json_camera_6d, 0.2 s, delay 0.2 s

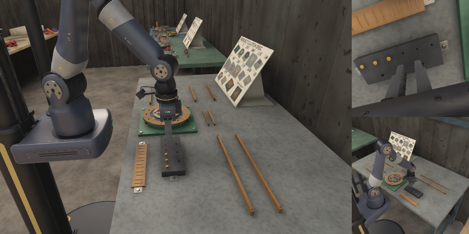R -25 53 810, 3 88 47, -7 -46 88, 18. Base. Camera 498, -3 -89 -46
{"arm": {"position": [-0.025, 0.053, 0.810], "rotation": [-0.997, 0.061, -0.045, -0.068, -0.463, 0.884], "gripper": 0.018}, "base": [0.000, 0.000, 0.000]}

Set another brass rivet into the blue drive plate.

{"arm": {"position": [-0.032, 0.099, 0.782], "rotation": [-0.997, 0.059, -0.046, -0.068, -0.456, 0.887], "gripper": 0.018}, "base": [0.000, 0.000, 0.000]}
